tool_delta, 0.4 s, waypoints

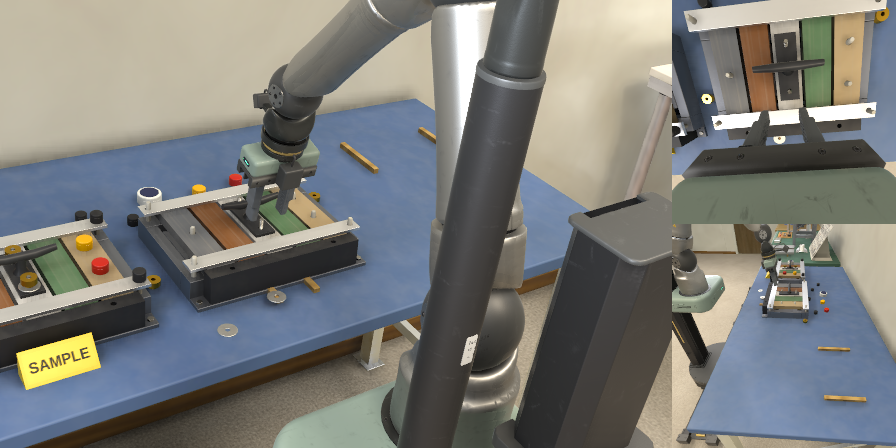R -29 695 1163, -12 98 18, 84 0 54, 42. Base. Camera 1592, 6 52 85, 99 -11 0

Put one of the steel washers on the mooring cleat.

R418481518500477499500 B500500500
